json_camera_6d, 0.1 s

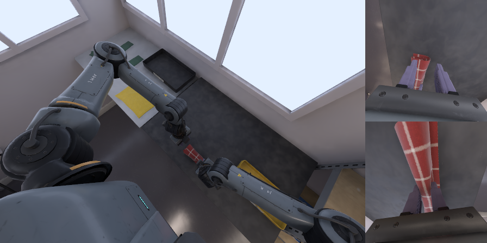R 117 239 726, 5 8 100, -68 73 -3, 24. L 9 107 710, 19 43 88, 70 -69 19, 40. Base. Camera 797, 0 -38 -92
{"right": {"position": [0.117, 0.239, 0.726], "rotation": [0.730, 0.677, -0.095, -0.681, 0.731, -0.028], "gripper": 0.024}, "left": {"position": [0.009, 0.107, 0.710], "rotation": [-0.688, -0.583, 0.431, 0.700, -0.689, 0.185], "gripper": 0.040}, "base": [0.000, 0.000, 0.000]}

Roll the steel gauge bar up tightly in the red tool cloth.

{"right": {"position": [0.111, 0.246, 0.726], "rotation": [0.761, 0.641, -0.103, -0.609, 0.760, 0.228], "gripper": 0.014}, "left": {"position": [0.000, 0.089, 0.708], "rotation": [-0.697, -0.575, 0.427, 0.704, -0.661, 0.259], "gripper": 0.040}, "base": [0.000, 0.000, 0.000]}
